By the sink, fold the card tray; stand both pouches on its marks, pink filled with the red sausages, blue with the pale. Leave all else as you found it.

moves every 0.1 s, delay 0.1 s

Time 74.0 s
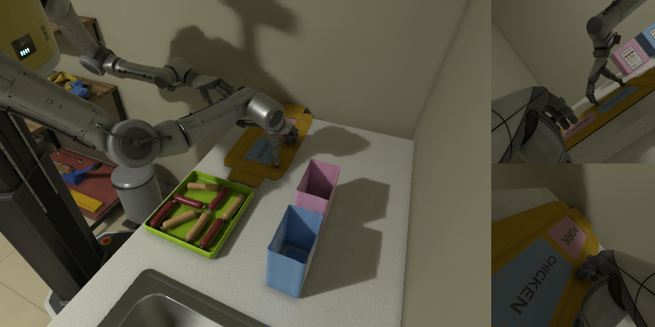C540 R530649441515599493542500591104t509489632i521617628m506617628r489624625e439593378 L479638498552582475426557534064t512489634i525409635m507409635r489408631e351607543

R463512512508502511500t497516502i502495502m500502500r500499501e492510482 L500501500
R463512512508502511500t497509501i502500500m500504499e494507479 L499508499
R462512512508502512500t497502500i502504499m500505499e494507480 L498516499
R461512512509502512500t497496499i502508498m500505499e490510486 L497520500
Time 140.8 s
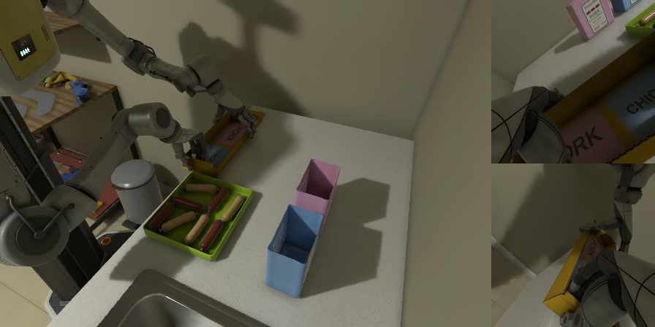C540 R460644424515598490543503590022t516533634i524571635m507570635r489566631e404608330 L488647470499600501409499542104t508520628i525370623m506376627r489373623e396604534

Rt499500500m500501500 Lt499494502
Rt499500500i501500500 Lt499494502i500509505
Rt499500500 Lt499497500i500508504m500499499
Rt499500500 Lt499498500
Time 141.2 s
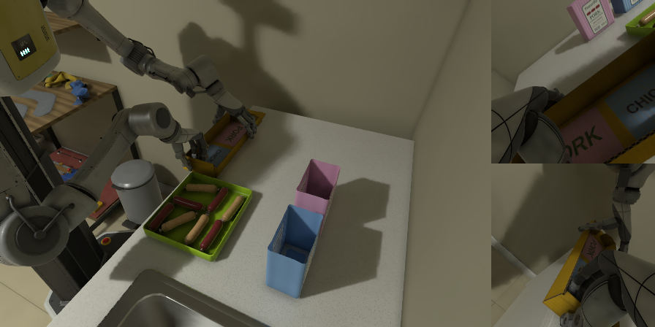C540 R460645424515598490543503590023t515532634i525571635m507571635r489566631e404608330 L487647470500600500409500542104t507521628i525369623m506376627r489373623e395604534

R499500500t499500500 Lt499497501r500502501
Ri499500500 Lt499496502i500503502
hold
hold
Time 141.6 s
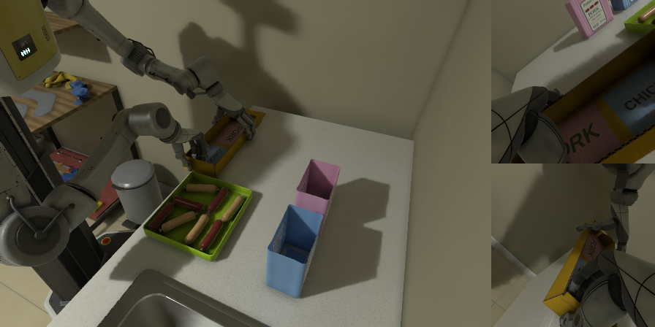C540 R460645424515598490543503590024t515531634i525571635m507571635r489566631e404608330 L487649470499600501409499542104t507522627i525371624m506375626r489375624e395604534

R499501499t500503499i500498499m500499499 L498507501
R499501498t501513496i500493498m500496498 L498509501
R499501497501500500500t502524492i499487496m500493498r500498499 Lt500495502r500501500
R499500497503499499500t503529488i498483494m500491497r500496499 Lt500494502
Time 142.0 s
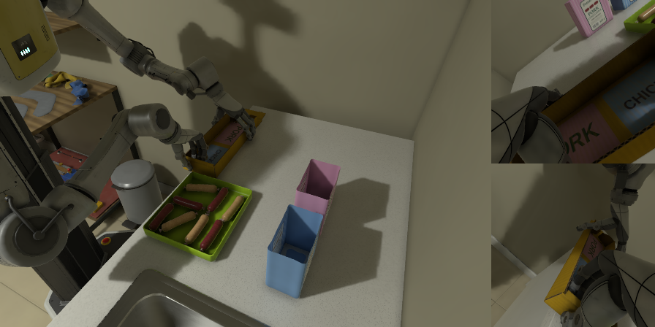C540 R460645423515598490543503590017t516536633i525569634m507568634r489566631e404608329 L487649470499600501409498542104t507523627i525371624m506375626r489375625e395604534

R498499497509498496500t502526489 Lt500494502i500503501
R498498497513497493500t501523490i499488496m500495498 Lt500494502
R497497497513498493500t501522491r500497499 L498506500
R498497498510498495500t501521491i498486495m499493498r500496499
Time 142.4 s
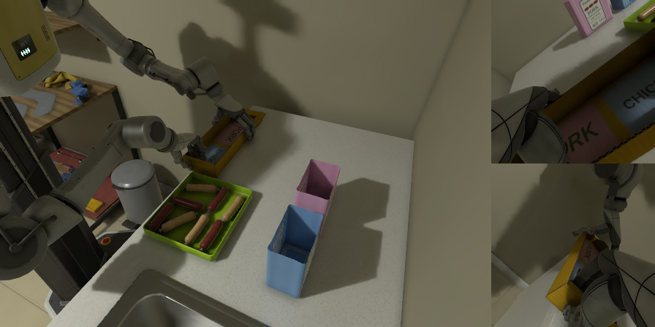C540 R459645422521598503540489591004t518544631i525563634m507564633r489564631e397608324 L487649470498600501409498542104t507522627i525372624m506375626r489376624e395604534

R499497499506499497500t500522491i497485495m499492498
Rt500522491i498484494m499491497r500495498 L499506500500500500500t500495503r500499500
Rt500522490m500490496r500494498 Lt500495503i500502502
Rt500523490i498483494 Lt500493503
Rt500523490 Lr500501500
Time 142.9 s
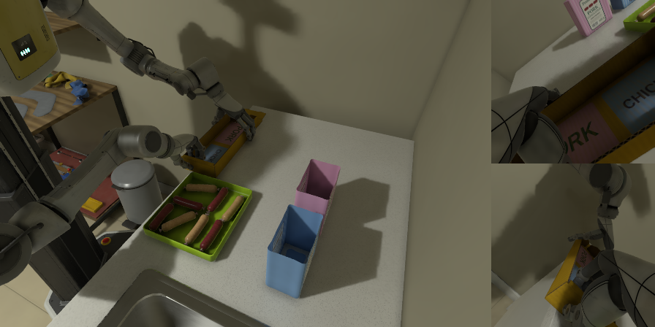C540 R459645422524596511538481591004t518544632i525563634m506564634r489564631e392607320 L487649470498600501409498542104t507523627i525371624m506375626r489375624e395604534

Rt500523489i497484493r500494498
Rt500524490
Rt500524490
Rt499523489m499490495r500494497
Rt499523489
Rt499523489
Rt499523490
Rt499523490
R499497500t498523490
Rt498523490
Rt498523490
Rt498523490
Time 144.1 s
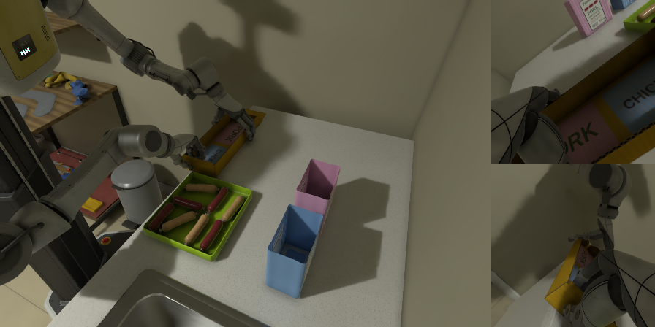C540 R459645422524597510538481591003t517543632i525562635m507563635r489563631e393607320 L487649470498600501409498542104t507523627i525370624m506375626r489376624e395604534

Rt498523490
Rt497523490 L499504501t500497502i500502501
Rt497522490m499489494 L499500501t500499500i501500500
Rt497522490 L500493501t500501500i500499500r500499500
Rt497522490i498485494 L500484501499501499500i500499499m500499499r500499499
Rt497522491 L498472501t500502500m500498499r500498499
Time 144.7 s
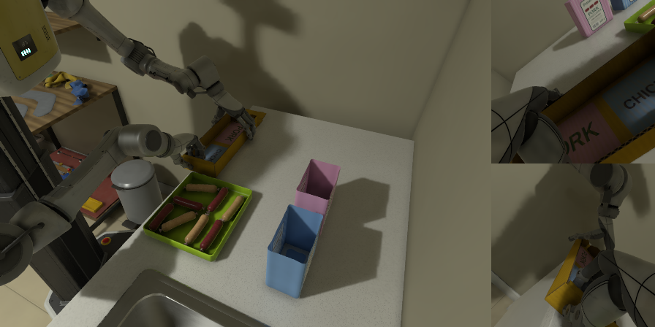C540 R459644422524597510538481591003t517543632i525562635m506562634r489563631e393607320 L487648471498600501409498542104t507524626i525368623m506375626r489376624e395604534

Rt496522491 L496462501500500500500t500502499i500499498m500497498r500498498
Rt496522491 L493463502503500504500i500499499m500499499
Rt496523490r500496498 L489473505506500511500
Rt496523490i498486494 L486483507508500517500i500500501
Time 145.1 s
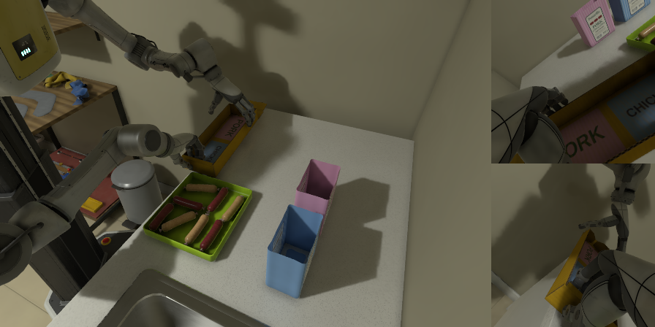C540 R459644422524596510538481590004t517542633i525562635m506562634r489562630e392607320 L485634472495600503410494542104t507526626i525368622m506372624r489373622e399600537

Rt496524490 L485486507509500519500
Rt496524490 L485488507509500519500
Rt496524489i497488495 L485492506509500518500
Rt496525489i497489496 L487507505507500514500
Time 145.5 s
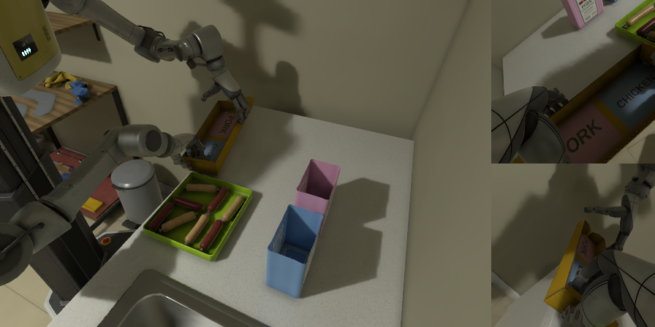C540 R459644422524597510538481591004t517541633i525560634m506562634r489564630e392607320 L478629475469594514415466540104t507526625i525368623m506371624r489373622e409593538

Rt496525489i498490496 L493527502503500508500
R499499500t496526489i499491496 L496537501m501502501
Rt495526489 L497535501i500501500
Rt495525489 L496528501e494506499
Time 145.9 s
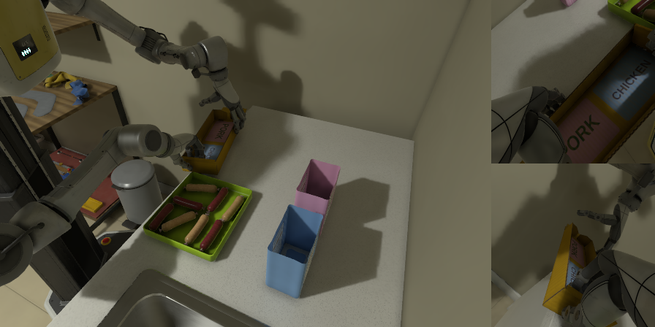C540 R459644422524597510537481591004t517540633i525559634m506563634r489566631e393607320 L475639476460590518419456538104t507526625i525367622m506371624r489373622e411593536

Rt495525489i498492496 L496521501m501503501
Rt495525489 L495516502i500501500
Rt495524489r500491496 Lm501500502
Rt494524489i499491496m500488493
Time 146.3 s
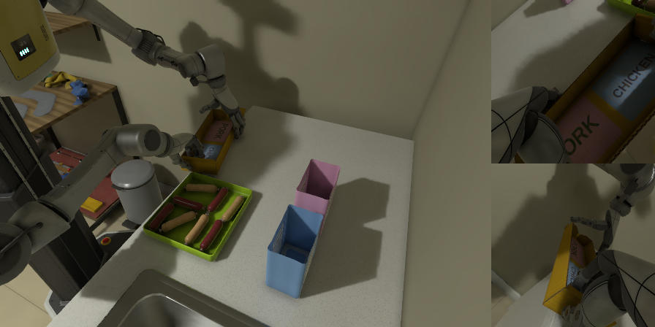C540 R458644422524597510537481591004t517541633i524560634m506563634r489567632e393607320 L475644476464592516417461539104t507526625i525369622m506373623r489373622e408595536

Rt494524489
Rt494524490r499491496 Lm501499503
Rt494524490i499492497 L497508502503500506500
Rt494524490 L498501501502500505500i499498500m501498503
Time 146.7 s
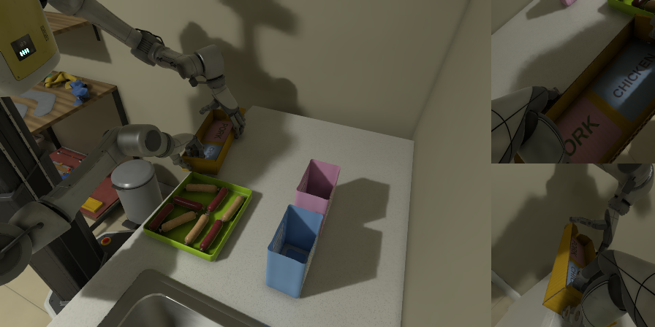C540 R459644422524597510537481591004t517541633i524560634m507563634r489567631e393607320 L475644476466593516416462539104t507526625i525370622m506375624r489373622e407596537

Rt494524490 L502494500501500504500
Rt494524490 L506488498501500503500m500497502
Rt494524490 L510481497501500502500
Rt494524490 L512475496i501501500m500501500
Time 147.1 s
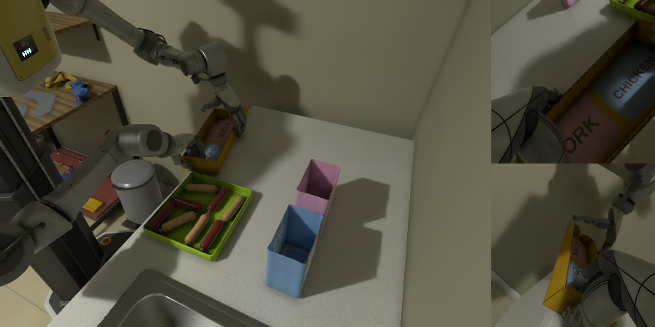C540 R459645422524597510537481591004t517541633i525560634m507562634r489566631e393607320 L477641476464592517417460539104t507526625i524368622m507370626r489373622e409595536

Rt494524490r500493497 L510468497m499502500
Rt494524490 L504461498m499502499
R499499500t494525489i498491496m499489494 L494465501500500501500m499502499
Rt494525489r500496499 L482479504501500503500
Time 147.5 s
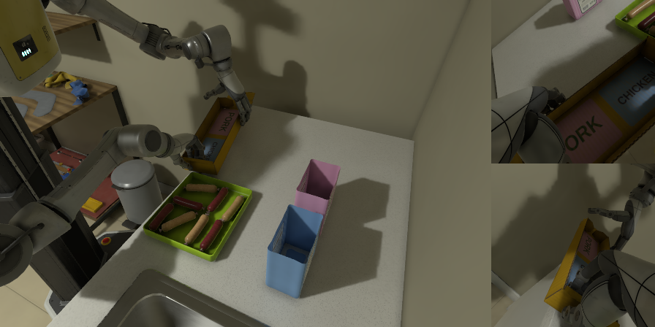C540 R459644422524596511538481591004t517541633i525560634m507561633r489563629e393607320 L481627475463592517417460539104t507526625i525369622m506371625r489373622e415590536

Rt494525489 L480492505502500504500m500502500
Rt494526489i499492497 L488498503
Rt494526489r500495498 Lm501502500
Rt494527489i499493498
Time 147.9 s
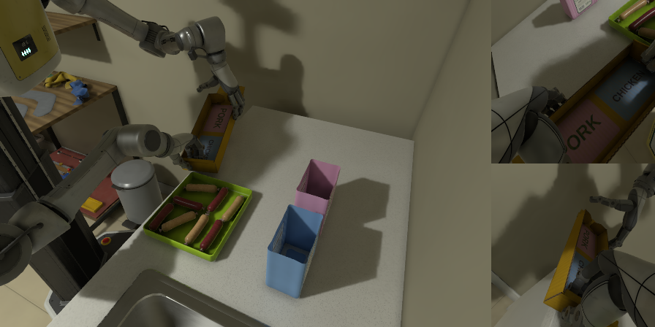C540 R459644422524596511537481591004t517540633i524559634m507561633r489564630e392607320 L475623477460590518418456538104t507526625i525368622m505372624r489373622e415588538

Rt494527489 L499500499500501500500
Rt494527488
Rt494527488 L498499500
R499499500499501501500t494527488 L499498500
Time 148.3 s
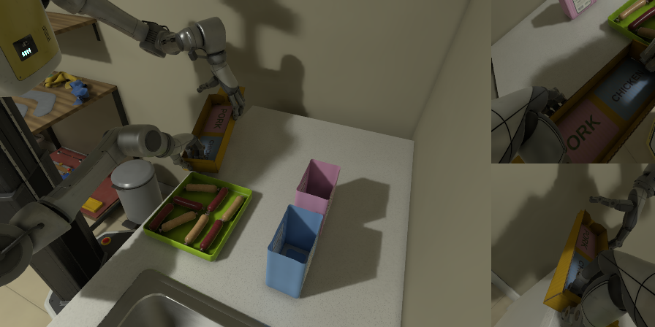C540 R459644422524596511537481591004t517540633i524559634m507561633r489564630e393607320 L475624476460590519419456538104t507526625i525368622m506372624r489373622e415588538

R500499501496501502500t494527488 L501496499
R500499502494501503500t494527488 L503495498m501502501
R500499502493501504500t494527488 L503495498
R500499501492501504500t494527488 L503495499
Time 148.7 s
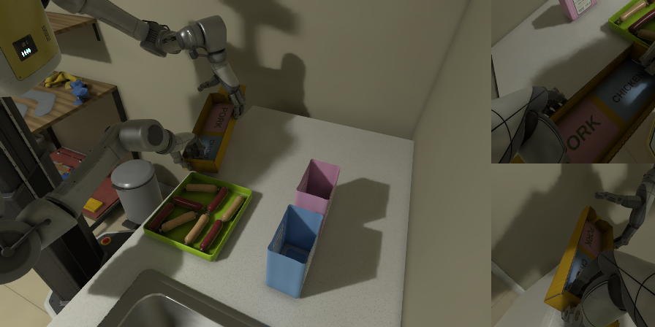C540 R459644422522597506538486591004t517540633i524559634m507561633r489563629e396607321 L476623476460590519419456538104t507526625i525368622m506372624r489373622e416588538

R500499501492500504500t494527488 L502494499
R499499501492500504500t494528488m499489495 L501495499
R499499501493501504500t493527488i499491496 L500497499t500501500m500499500r500498499
R500499501493501504500t493525489i499488495m499488494 Lt500502499i500501501m500497499r500497498
